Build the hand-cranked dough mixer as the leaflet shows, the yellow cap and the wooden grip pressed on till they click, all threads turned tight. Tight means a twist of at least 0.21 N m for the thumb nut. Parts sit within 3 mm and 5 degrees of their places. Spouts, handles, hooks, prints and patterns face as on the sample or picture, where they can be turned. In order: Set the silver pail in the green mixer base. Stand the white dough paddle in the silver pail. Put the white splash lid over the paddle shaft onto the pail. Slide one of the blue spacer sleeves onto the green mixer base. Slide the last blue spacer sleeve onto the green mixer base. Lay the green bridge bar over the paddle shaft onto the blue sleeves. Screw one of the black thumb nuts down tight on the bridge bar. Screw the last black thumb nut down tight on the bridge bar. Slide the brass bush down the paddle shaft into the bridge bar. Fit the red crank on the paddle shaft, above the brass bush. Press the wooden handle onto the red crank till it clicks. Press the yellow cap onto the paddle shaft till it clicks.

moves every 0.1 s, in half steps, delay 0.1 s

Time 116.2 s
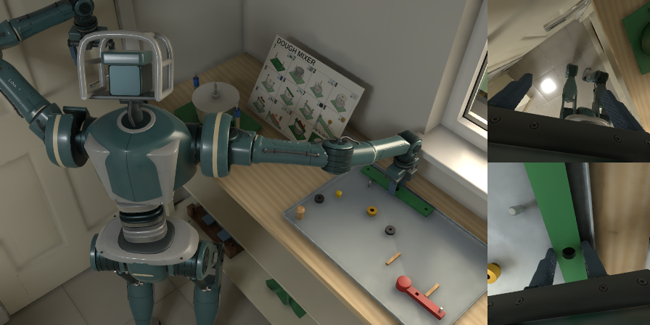C547 R620842537500600500575500566040e559766498 L378760599500600501600500491110e317719556

R474426505e493496457
R463416514e489496457
R452412520e487496459
R442410523
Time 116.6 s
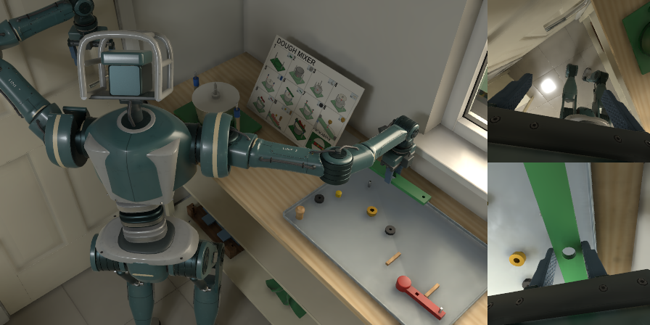C547 R614827539501600500575500566040e557765491 L378760599500600501600500491110e317718556

R440412523
R442418523
R446430520
R444450523502500502500
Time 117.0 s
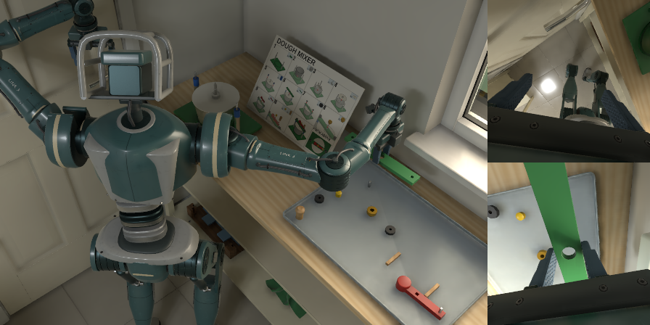C547 R601808543501600500575499566040e555764484 L378760599500600501600500491110e317718556

R443470527
R433484532e500506496
R418488540e500506500
R409490545e503504506
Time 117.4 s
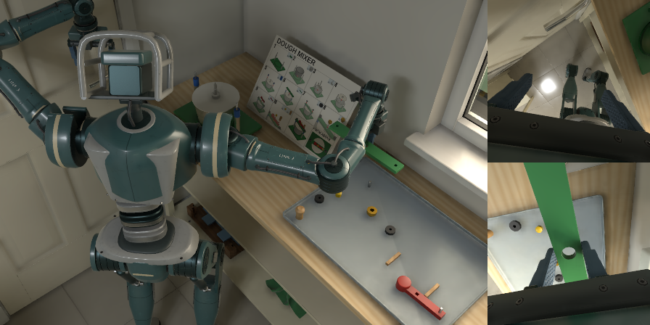C547 R586803550501600500575499566040e555764483 L378760599500600501600500491110e317718556

R405492547
R403492548500500502500
R401492548
R403490550
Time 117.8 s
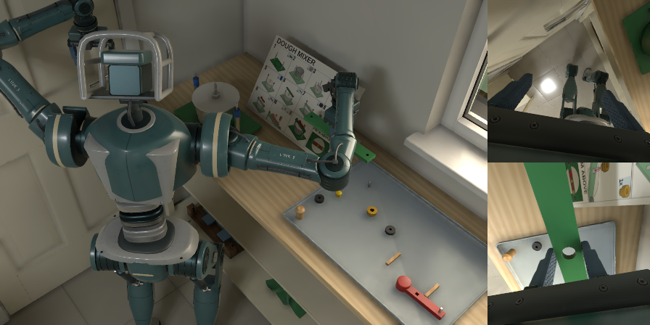C547 R565801559501600500575499566040e556764487 L378760599500600501600500491110e317718556

R403490552
R406492553
R406492553
R406490555
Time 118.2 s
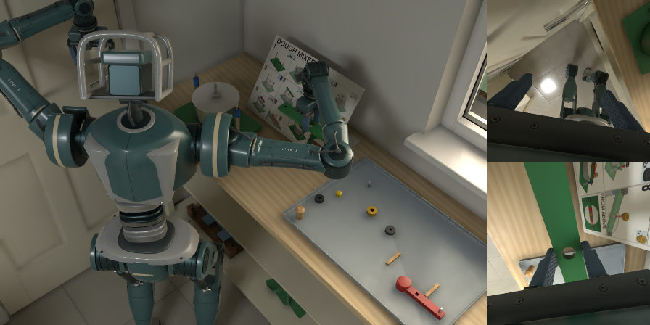C547 R545800570501600500575499566040e559764499 L378760599500600501600500491110e317718556

R406490557500500502500
R408490559
R410492561
R409492563e490494602 Le500500498
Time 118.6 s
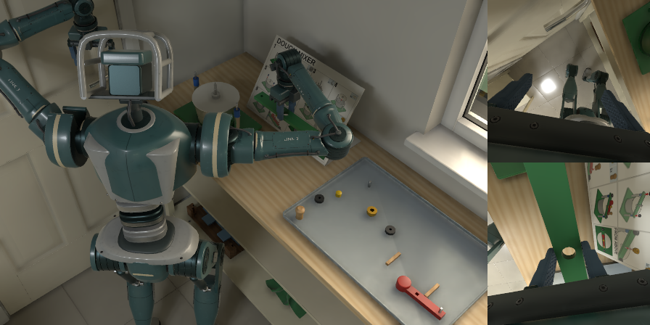C547 R525798582501600500575500566040e559765519 L378760599500600501600500491110e317718556

R413490563
R413488563
R413492563
R415492566
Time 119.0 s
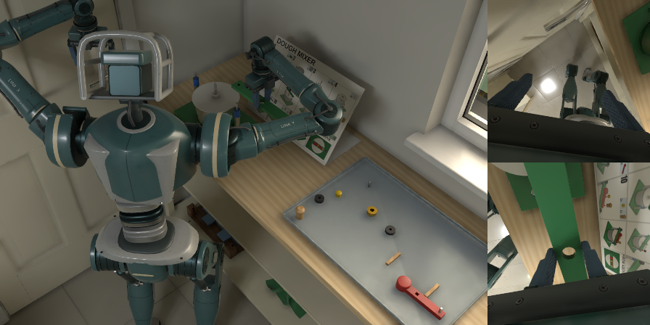C547 R506796596501600500575500566040e553763542 L378760599500600501600500491110e317718555

R415492568
R417494568e446488587
R417494568e443472577
R420494570e436468572
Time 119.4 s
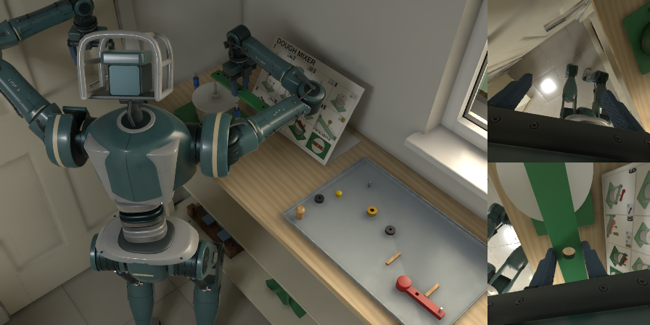C547 R488795610501600499575500566040e541760561 L378760599500600501600500491110e317718555

R422496570
R431500560
R443502551
R462510537
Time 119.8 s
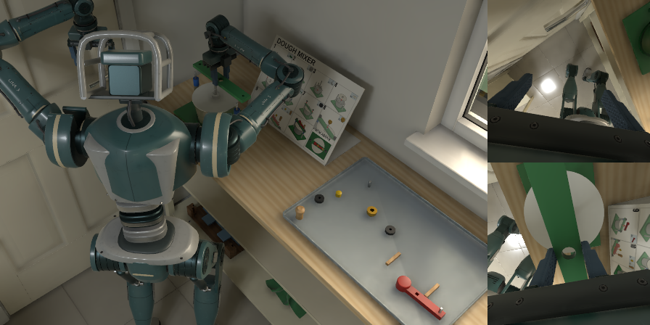C547 R473796623501600500575500566040e527757574 L378760599500600501600500491110e317718555

R478516523
R491510509
R498502502
R500498500
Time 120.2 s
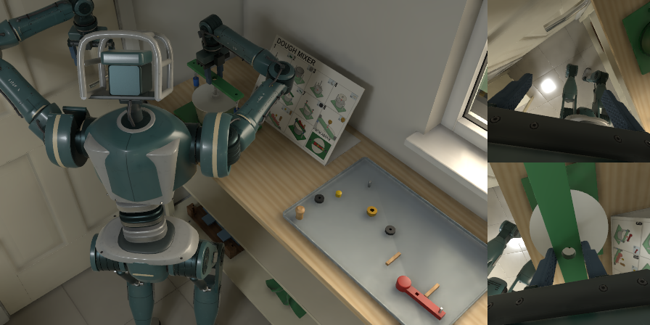C547 R469798626501600500575500566040e524758576 L378760599500600501600500491110e317718555

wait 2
R502502500
R502506500
R502510500500502500500
R500510498
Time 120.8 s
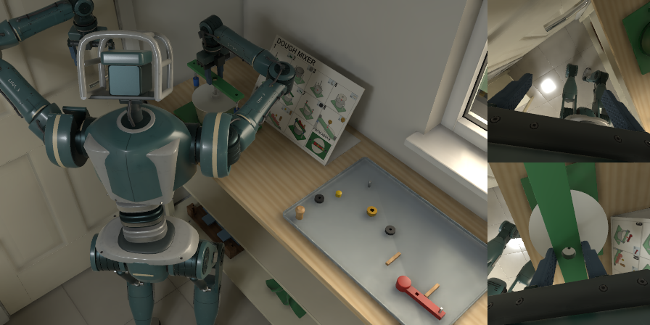C547 R470799626501600500575500566040e524759576 L378760599500600501600500491110e317718555

R500508498
R500508500
R500508500
R500508500
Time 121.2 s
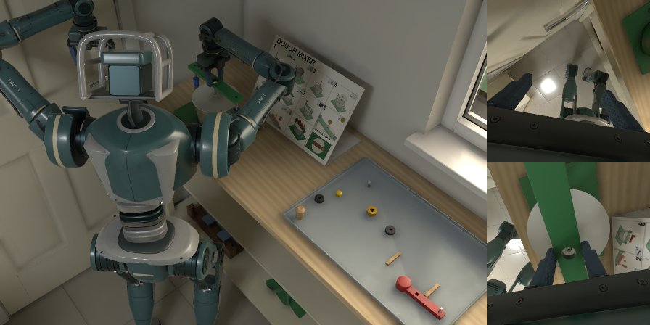C547 R470802626501600500576500565040e524760576 L378760599500600501600500491110e317718555

R500508500
R500508500
R500508500
R500508500
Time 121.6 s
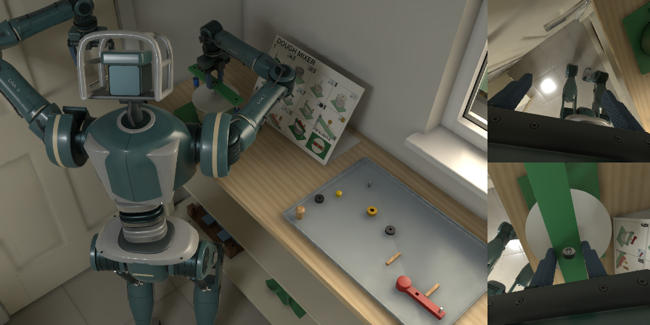C547 R470804626501600500576500565040e525761576 L378760599500600501600500491110e317718555

R500510500
R500510500
R500508500
R500508500
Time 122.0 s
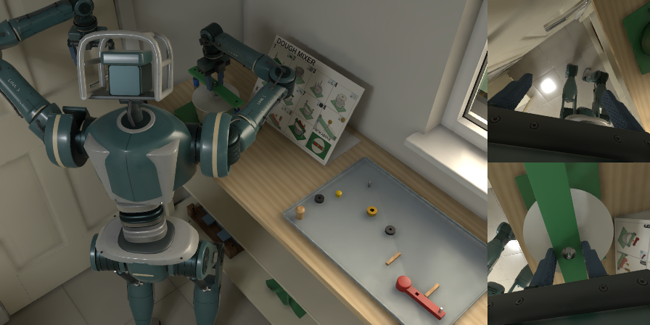C547 R470806626501600500576500565040e525762576 L378760599500600501600500491110e317718555

R500508498
R500508498
R500508500
R500510500
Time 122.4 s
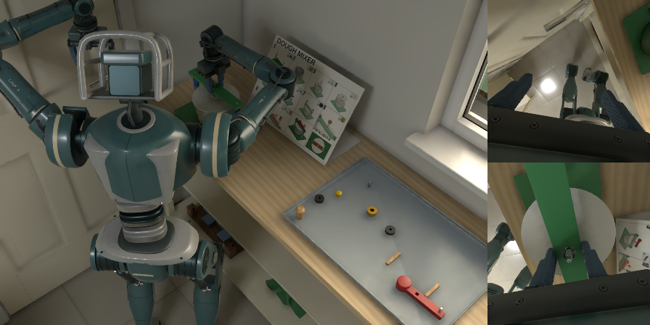C547 R470808626500600500576500565040e525763576 L378760599500600501600500491110e317718555

R500510500
R500508500
R500508500
R500508500
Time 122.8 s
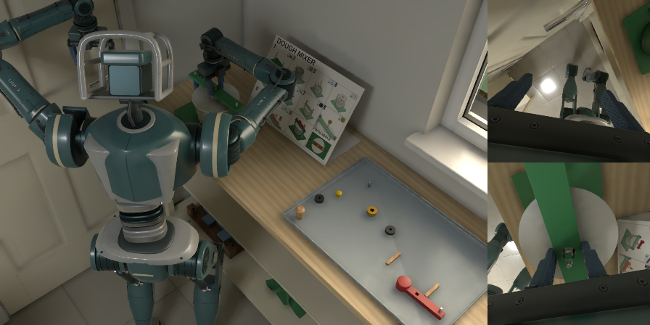C547 R470811626500600500576500565040e525764576 L378760599500600501600500491110e317718555

R500508500
R500508500
R500510500
R500498500500500500500
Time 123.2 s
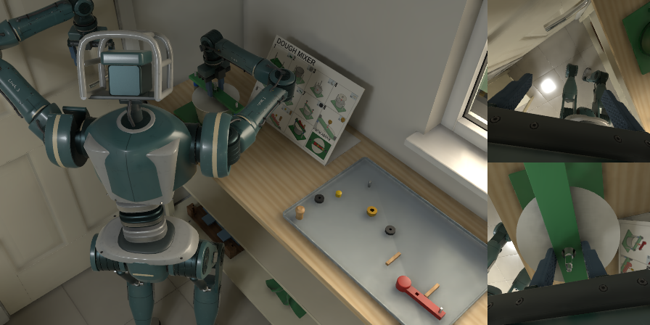C547 R470812626501600500576499565040e525765576 L378760599500600501600500491110e317718555

hold
hold
hold
hold
hold
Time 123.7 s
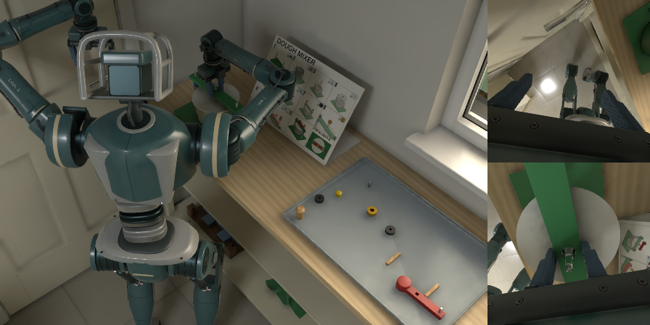C547 R470812626501600500576500566040e525765576 L378760599500600501600500491110e317718555

R500498500500500500512
R500500500
hold
hold
hold
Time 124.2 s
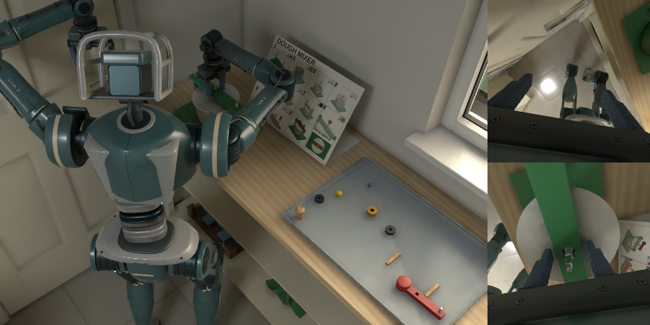C547 R470812626501600500576500565052e525765576 L378760599500600501600500491110e317718555

hold
R500480498
R500458498
R502442500
R508440497
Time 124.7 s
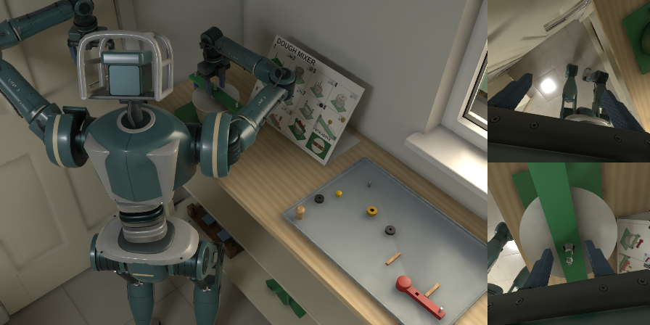C547 R470806626501600500576499566052e525761576 L378760599500600501600500491110e317718555

R519452490
R534472478500498502500
R550490466
R564502458500496500500
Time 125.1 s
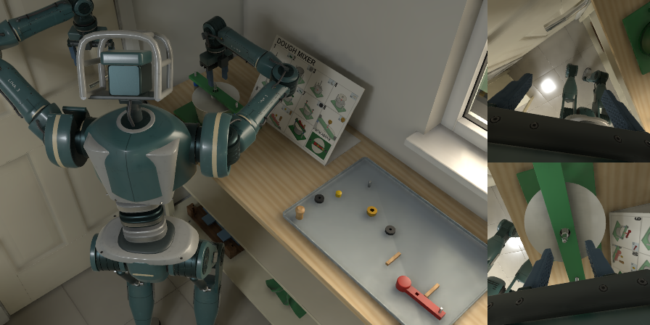C547 R475798622500600500575500566052e531759571 L378760599500600501600500491110e317718555

R577510449
R584514442498496500495
R584516440498494500500
R585518438500494500500
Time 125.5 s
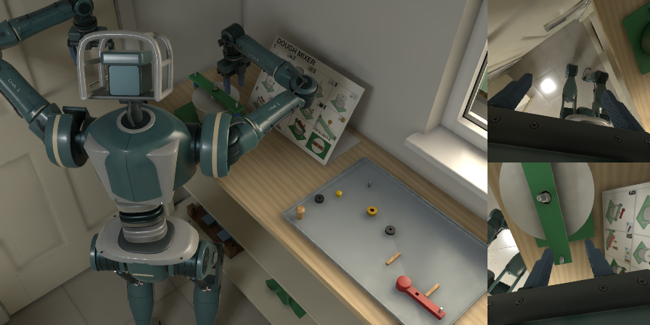C547 R492800611500600500573500568047e545762557 L378760599501600501600500491110e317718555

R583518438500496500500
R581520436500496500500
R581522434498496498500
R583522434498496498500
